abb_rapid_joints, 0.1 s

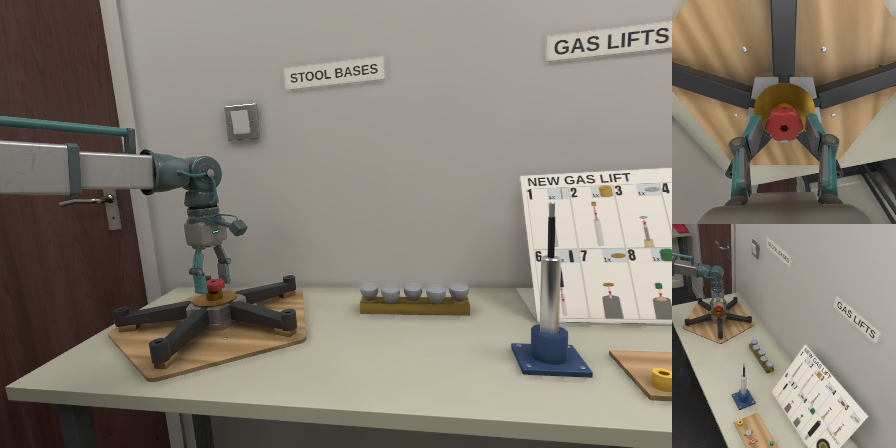R joints 61 84 100 100 0 -84 -104, 367 -575 93, 0 0 -100, -68 73 0, 55. Torso joints 662. Base. Camera -498 -563 343, 93 -32 -17, -33 -94 -7
MoveAbsJ [61.1,83.8,100.2,100.0,-0.3,-83.7,-103.7], vmax, fine, tool0;
g_MoveTo 55.3;
Set_torso [661.6];
Set_base [0.0,0.0,0.0];

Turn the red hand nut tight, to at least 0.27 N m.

MoveAbsJ [61.1,83.8,100.2,100.0,-0.3,-83.7,-104.0], vmax, fine, tool0;
g_MoveTo 15.3;
Set_base [-0.1,-0.2,0.0];
